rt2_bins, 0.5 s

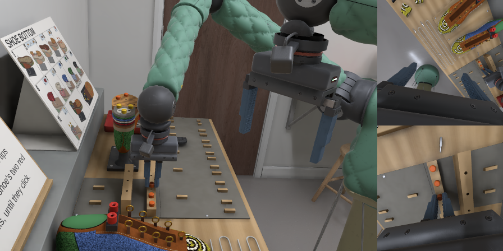R 709 -449 46, 0 0 -100, 75 -66 0, 13. L 770 -116 317, 0 0 -100, 0 -100 0, 110. Camera 1215 81 524, -70 -59 -40, -67 73 10

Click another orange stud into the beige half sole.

0 95 105 182 128 128 128 255 128 128 128 128 128 128 0
